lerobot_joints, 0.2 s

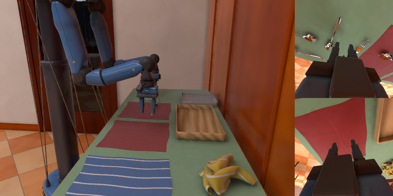R joints 1 4 103 0 -107 -86, 460 -222 109, 0 0 -100, 100 -8 0, 45. L joints 22 3 97 0 -100 -3, 427 351 67, 0 -1 -100, 31 -95 1, 30. Torso joints 728. Base. Camera 597 -1183 468, -14 95 -29, 99 14 -1
{"right_j1.pos": 1.0, "right_j2.pos": 4.4, "right_j3.pos": 102.7, "right_j4.pos": 0.0, "right_j5.pos": -107.0, "right_j6.pos": -86.3, "right_grip.pos": 48, "left_j1.pos": 21.6, "left_j2.pos": 2.6, "left_j3.pos": 97.3, "left_j4.pos": 0.3, "left_j5.pos": -100.0, "left_j6.pos": -3.5, "left_grip.pos": 32, "t1.pos": 728.5, "forward.pos": 0.0, "left.pos": 0.0, "turn_left.pos": 0.0}

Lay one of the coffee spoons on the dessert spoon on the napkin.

{"right_j1.pos": 1.0, "right_j2.pos": 4.4, "right_j3.pos": 102.7, "right_j4.pos": 0.0, "right_j5.pos": -107.0, "right_j6.pos": -86.4, "right_grip.pos": 48, "left_j1.pos": 24.4, "left_j2.pos": 3.3, "left_j3.pos": 96.4, "left_j4.pos": 0.0, "left_j5.pos": -99.6, "left_j6.pos": -12.4, "left_grip.pos": 32, "t1.pos": 728.5, "forward.pos": -0.1, "left.pos": 0.0, "turn_left.pos": 0.0}
